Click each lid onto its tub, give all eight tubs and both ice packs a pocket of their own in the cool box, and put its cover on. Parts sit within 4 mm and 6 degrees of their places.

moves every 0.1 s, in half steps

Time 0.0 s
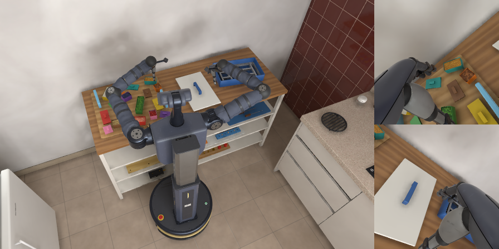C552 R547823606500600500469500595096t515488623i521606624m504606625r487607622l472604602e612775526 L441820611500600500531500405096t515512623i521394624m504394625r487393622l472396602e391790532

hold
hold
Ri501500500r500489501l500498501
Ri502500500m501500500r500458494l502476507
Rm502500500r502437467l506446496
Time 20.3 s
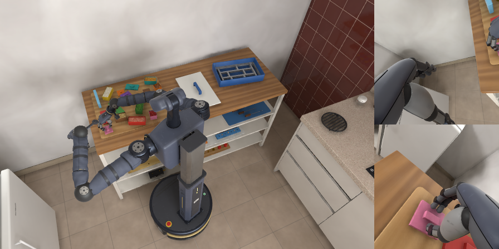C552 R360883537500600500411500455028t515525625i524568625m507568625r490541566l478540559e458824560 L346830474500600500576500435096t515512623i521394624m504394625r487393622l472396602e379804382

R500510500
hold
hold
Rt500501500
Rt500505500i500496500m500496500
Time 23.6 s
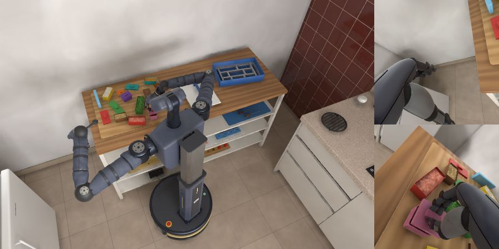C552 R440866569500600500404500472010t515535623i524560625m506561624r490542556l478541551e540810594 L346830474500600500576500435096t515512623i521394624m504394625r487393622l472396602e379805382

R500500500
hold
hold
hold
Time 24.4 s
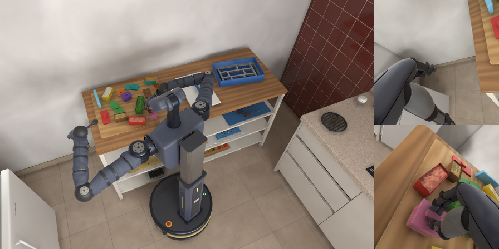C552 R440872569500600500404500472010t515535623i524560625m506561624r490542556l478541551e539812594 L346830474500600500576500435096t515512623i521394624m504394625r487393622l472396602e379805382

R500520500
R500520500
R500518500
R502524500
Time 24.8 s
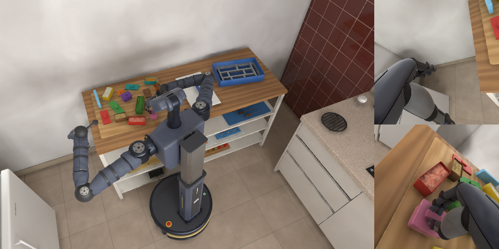C552 R440874569499600501404500473010t515535623i524560625m506560624r490542556l478541551e539814594 L346830474500600500576501435096t515512623i521394624m504394625r487393622l472396602e379805382

R502524500
R502524500t504527489i498488496r499501499
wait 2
R502514500t502514496i499494498m500494498
R502504500t499500500i499500500m500499500
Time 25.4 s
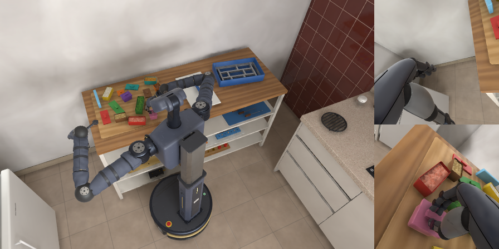C552 R440874569500600501404500473011t515534624i524560625m506561625r489543556l478542551e539814594 L346830474500600500576500435096t515512623i521394624m504394625r487393622l472396602e379805382

R502498500t500498500i500502500m500501500r501500500
R502492500t500498500i500503500m500503500
R502480502t500497500i500503500m500504500e500486500
R498468510t500494500i500505500m500506500r500499502l500499501e500482500
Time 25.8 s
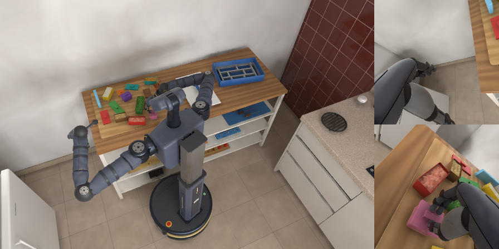C552 R440871570500600500404500473018t515531624i524564625m506564625r491543556l478542551e539812594 L346830474500600500576500435096t515512623i521394624m504394625r487393622l472396602e379804382

R490468533500498500500m500504500r500497503l500499503e498484502 Le502500500
R484476558r500498506e491490503
R475486589500496500500i500502500r500499504l501499506e483500503
R469494612500496500500t500499501e469504505
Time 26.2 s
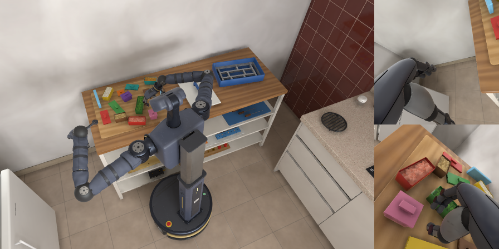C552 R435867585500600500404501471026t515526624i524568625m506568625r491540562l478540557e537810595 L346830474500600500576500435096t515512623i521394624m504394625r487393622l472396602e380804382

R467500622500496500500m500501501r500500502e459510505
R464500626500496500500l500500502e444512505
R464500626500496500500r500500502e433514503
R467500624502496502500r500500502e423512501
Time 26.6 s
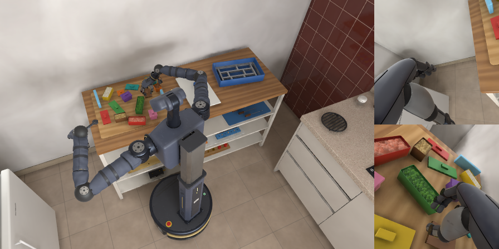C552 R428867612500600499405500468028t514526625i524568625m506569626r491540564l478540559e525813596 L346830474500600500576500435096t515512623i521394624m504394625r487393622l472396602e379804382

R471504613e419510496
R476506593502498500500r499500502e414506494
R484512560
R493514531r500500501l500499500
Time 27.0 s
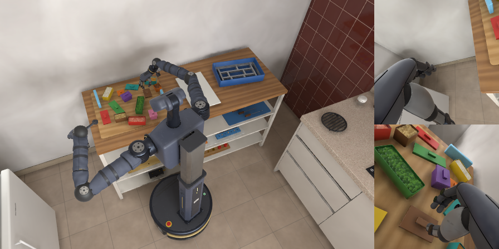C552 R423869629500600499406500466028t514525625i524568625m506569626r490540566l478540559e509815594 L346830475500600500576500435096t515512623i521394624m504394625r487393622l472396602e379804382

R500512512
R501504504502500500500
hold
hold
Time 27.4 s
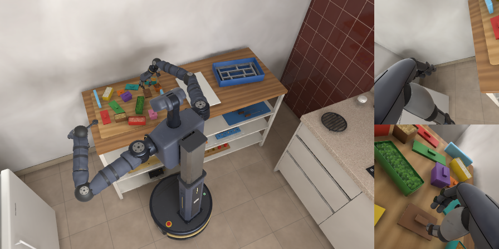C552 R423870630500600500406500466028t514525625i524568625m506569626r490540566l478539559e507816594 L346830474500600500576500435096t515512623i521394624m504394625r487393622l472396602e379804382

hold
hold
R500522500
R500542498
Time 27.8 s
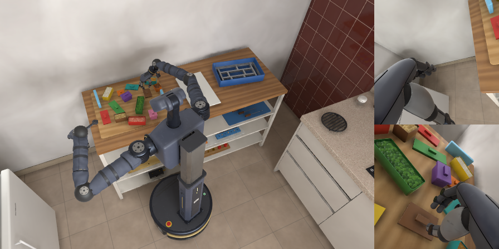C552 R423873629500600500406500466028t514525625i524568625m506569626r490540566l478539559e507816594 L346830474500600500576500435096t515512623i521394624m504394625r487393622l472396602e379804382

R500556498
R500554500
R500540500
R500524500
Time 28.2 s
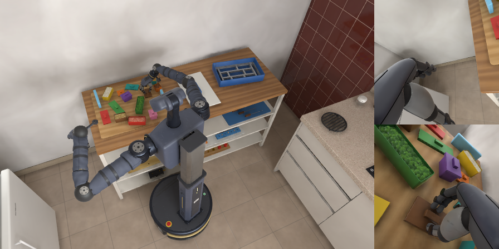C552 R423882629500600500406500466028t514525625i524568625m506569626r490540566l478539559e505822592 L346830474500600500576500435096t515512623i521394624m504394625r487393622l472396602e379804382

hold
hold
R500506500t501500500
hold
Rt501506500i500498501m500495500
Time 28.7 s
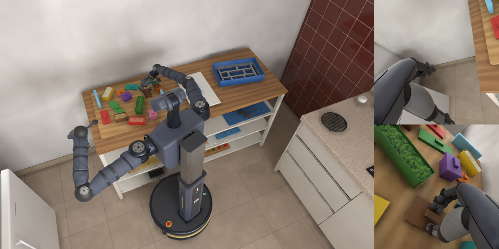C552 R423883629500600500406500466028t514525625i524568625m506568626r490540566l478539559e505822592 L346830474500600500576500435096t515512623i521394624m504394625r487393622l472396602e379804382

Rt501512500i500490501m500488500
Rt501507499i500489500m500494499
Rt501508499i500493499m500497499
Rt501508498i499497498m500496498
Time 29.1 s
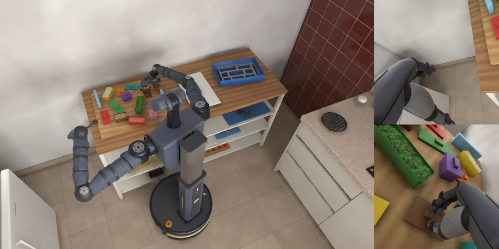C552 R422883629500600500406500466014t515532625i524560626m506561625r490540566l478539559e504822592 L346830474500600500576500435096t515512623i521394624m504394625r487393622l472396602e379804382

Rt502518494i498492497m499491496r500500498l501501498
Rt503528489i497487495m499486494r500500497
Rt503528487i498485494m499485493r500500497l501501497
R502502500t503527488r500500497
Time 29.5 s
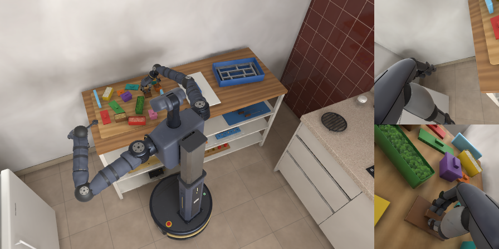C552 R423883629500600500406500466010t515535624i524560625m506560625r490540563l479540557e505823592 L346830474500600500576500435096t515512623i521394624m504394625r487393622l472396602e379804382

R502488500r500500497l500500498
R500466500r500500497l500500498
R498428498i497486495r500500497l500500498e512460510
R495404491500506500500e520446514
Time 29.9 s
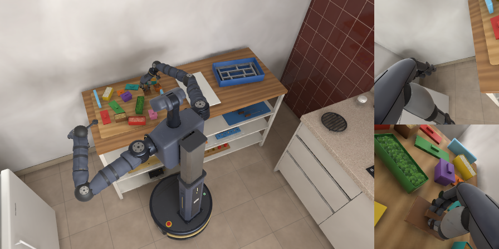C552 R422872629500600500406500467010t515535624i524560625m506560625r491540560l479540554e506818593 L346830475500600500576500435096t515512623i521394624m504394625r487393622l472396602e379804382

R483424471500520500500r500501497l500501498
R468460448500536498500
R458486434500546498500
R452494427500550500500r499501499l500501498
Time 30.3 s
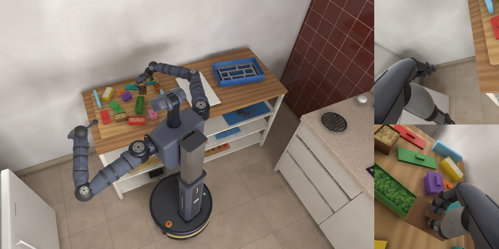C552 R415864618501600501400501494010t515535624i524560625m506560625r491541557l479541552e513811595 L346830475500600500576500435096t515512623i521394624m504394625r487393622l472396602e379804382

R450500423498552502500
R451500421498552502500
R453500421500552500500r500502499
R451500421500556500500e449502491
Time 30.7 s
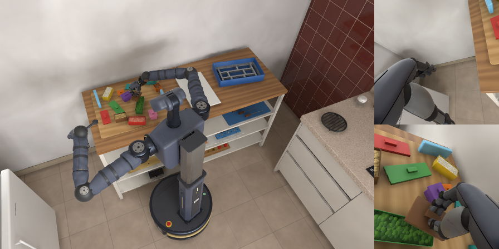C552 R406864603501600500404501527010t515535624i524560625m506560625r490542556l478542551e509804595 L346830474500600500576500435096t515512623i521394624m504394625r487393622l472396602e379804382

R442500411500564502500e426538481 Le500504502
R432500399500574502500e394540466
R427496390500578502500e369516447
R428498388500578500500e358502427
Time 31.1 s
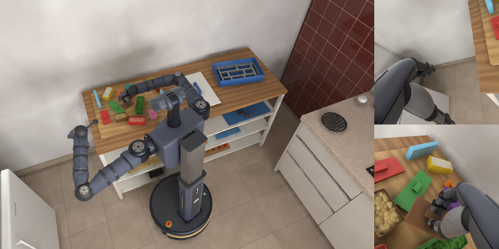C552 R390864578500600500435500576010t515535624i524560625m506560625r490543556l478542551e488810588 L346830475500600500576500435096t515512623i521394624m504394625r487393622l472396602e380804382

R436502398500572500500
R445502416500560500500
R467510446500538500500
R484514473500520500500
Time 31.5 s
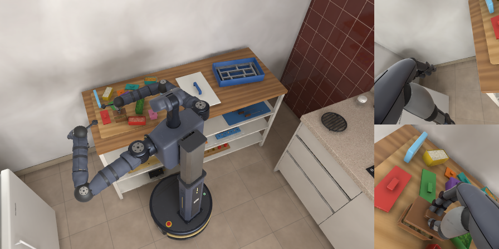C552 R381865563500600500466500594010t515535624i524560625m506560625r490543556l478542551e465812571 L346830474500600500576500435096t515512623i521394624m504394625r487393622l472396602e379804382

R497510493
hold
hold
hold
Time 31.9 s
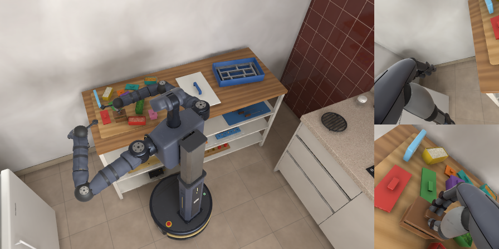C552 R380867562500600500469500595010t515535624i524560625m506560625r490543556l478542551e463813569 L346830474500600500576500435096t515512623i521394624m504394625r487393622l472396602e379804382

R500518500502500498500
R502534500
R500532498
R500522500
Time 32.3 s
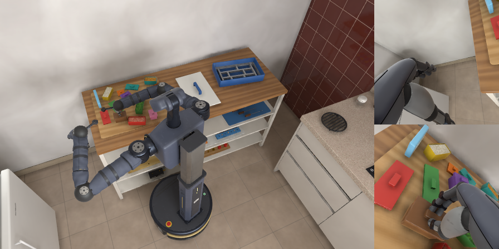C552 R380872562501600501469499595010t515535624i524560625m506560625r490543556l478542551e463815569 L346830474500600500576500435096t515512623i521394624m504394625r487393622l472396602e379804382

R500520500e504520499
R502520500e501528496
R502520500
R502528500
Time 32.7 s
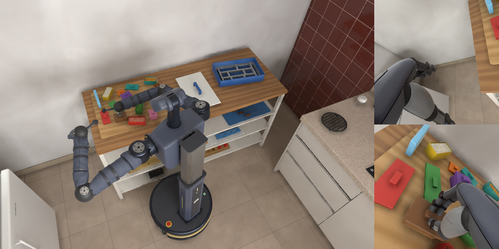C552 R380874562499600501469499595010t515535624i524560625m506560625r490543556l478542551e463819568 L346830474500600500576501435096t515512623i521394624m504394625r487393622l472396602e380804382

R500528500
hold
R500528500
hold
Rt503521492i498490496m500489495
R500516500t501507498i499496499m500496499
R500504500t500499500i500501500m500501500
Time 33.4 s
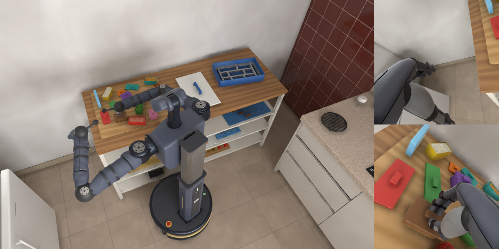C552 R380874562499600501469499595010t515535624i524560625m507560625r490543556l478542551e463819568 L347830474499600500576501435096t515512623i521394624m504394625r487393622l472396602e380804382

R500498500t500498500i500502500m499502500
R502492500t500497500i500503500m500503500
R504478501t500496500i500504500m500504500
R509466506500496500500t500494500i500506500m500506500r500498504l500498504
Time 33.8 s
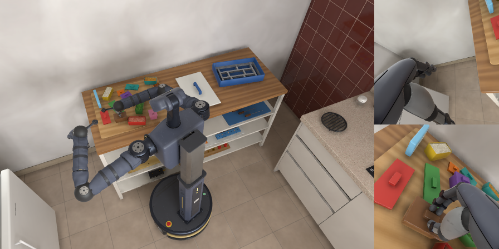C552 R380872562500600501469499595018t515531624i524563625m506564625r490543556l478542551e463818569 L346830474500600500576500435096t515512623i521394624m504394625r487393622l472396602e379805382

R525466522500490500500r500499503l500499503
R543472544500486500500r500498506l501498505e554480554
R568482566500478500500r500500504e585480573
R586490581500470500500r500500504l500500502e610490580
